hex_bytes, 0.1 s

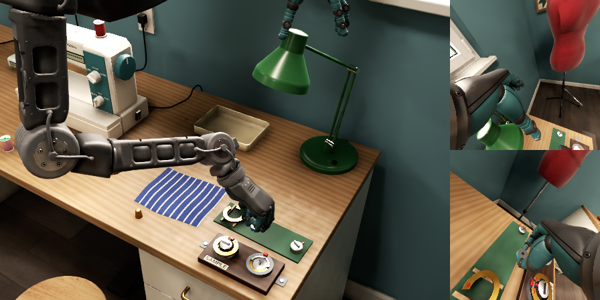R 75 864 819, 0 100 -1, 86 0 -51, 11, tips 15 28 124, 15 64 125, 7 44 66, -10 42 58. L 167 403 881, 4 96 -27, -99 0 -15, 96, tips 15 12 123, 21 -106 124, 4 -106 125, -13 -107 122. Base. Camera 917, 0 62 79, 100 0 0

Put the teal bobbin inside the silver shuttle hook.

73B8877DA800800800FFF80080080080080080080080080080080480C800800800800800800000800800800800800800800800800800800800800800800
